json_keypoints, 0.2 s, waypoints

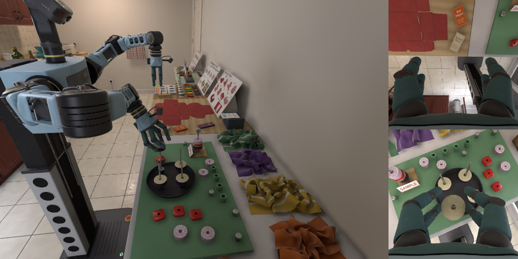R 423 -156 1040, 52 -22 -82, -39 -92 0, 38, tips 19 -27 131, 19 27 131, -19 29 131, -19 -28 131. L 402 305 1170, 0 0 -100, 0 -100 0, 112, tips 19 66 131, 19 -66 131, -19 -66 131, -19 66 131. Base. Camera 455 -787 1444, 13 87 -48, 99 -14 2
{"right": {"points": [360.4, -129.8, 1138.6, 434.5, -129.5, 1039.9, 411.8, -183.4, 1040.0], "thumb": [18.6, -27.4, 131.1], "index": [18.6, 27.3, 131.2], "middle": [-18.6, 28.5, 131.2], "ring": [-18.6, -28.3, 131.0]}, "left": {"points": [402.0, 305.1, 1289.5, 401.8, 239.0, 1169.7, 401.7, 370.7, 1169.4], "thumb": [18.6, 66.1, 131.0], "index": [18.6, -66.1, 131.0], "middle": [-18.6, -66.1, 131.0], "ring": [-18.6, 66.1, 131.0]}, "base": [0.0, 0.0, 0.000]}

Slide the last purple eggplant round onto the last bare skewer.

{"right": {"points": [359.8, -129.9, 1131.8, 434.6, -129.5, 1033.5, 411.7, -183.9, 1033.6], "thumb": [18.6, -27.5, 131.1], "index": [18.6, 27.8, 130.6], "middle": [-18.6, 19.5, 129.1], "ring": [-18.6, -20.2, 129.6]}, "left": {"points": [402.0, 304.8, 1289.6, 401.8, 238.7, 1169.7, 401.7, 370.4, 1169.4]}, "base": [-0.1, -0.2, 0.000]}
